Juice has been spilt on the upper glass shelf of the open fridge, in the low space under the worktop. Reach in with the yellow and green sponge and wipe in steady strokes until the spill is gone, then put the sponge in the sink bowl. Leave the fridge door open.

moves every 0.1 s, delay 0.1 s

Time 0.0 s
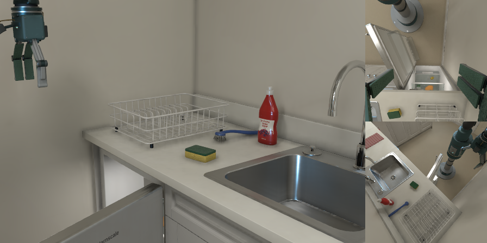C515 R382554579500600500440500580164e333409445

hold
R508503501501500499500
R521508502503499496494
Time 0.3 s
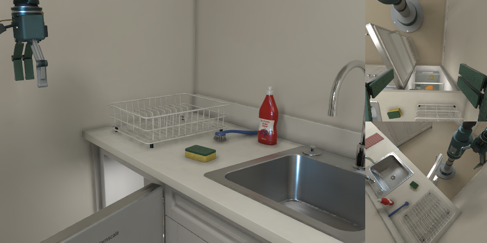C515 R382555579500600500440500580164e333409446

R535513503505498494500
R545515504507498492490
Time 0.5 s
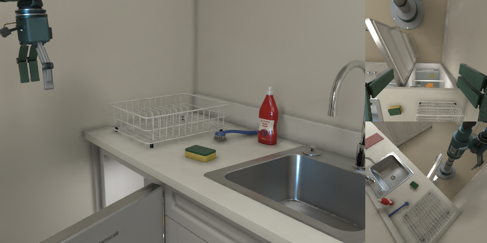C515 R388557580503600503439500580164e334409446

R551517506508498491500
R552518506509498490496
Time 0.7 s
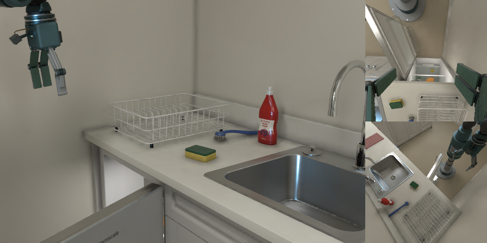C515 R399561581508599509438498579154e335409448

R552518506509498489500
R552517505508498489497
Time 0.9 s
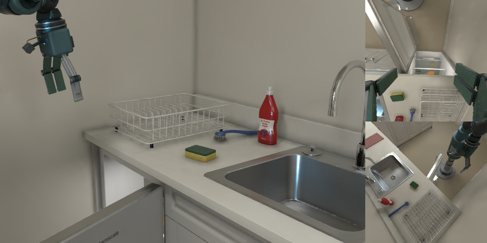C515 R410565582514598515437497577150e337409451

R552518506508498489500
R552518505508498489496
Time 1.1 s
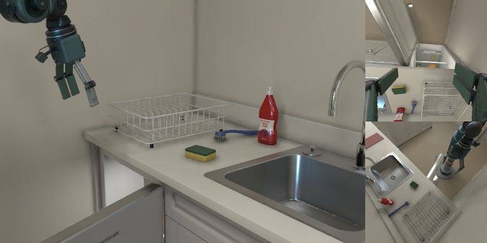C515 R421569584520596521435497576147e339410454

R552517505508498489500
R552518505508499489496
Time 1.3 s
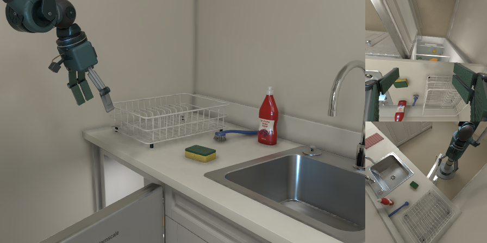C515 R433573585526593528433496575143e343410458

R552518505508499489500
R552517506508498489496
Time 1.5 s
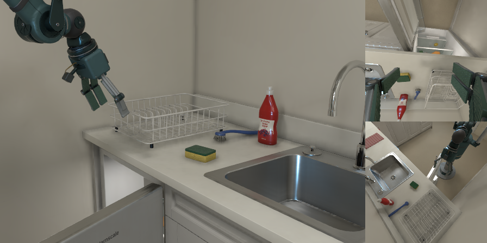C515 R444577586532589534432496574139e348412462

R552517506508498489500
R551518505508499490497
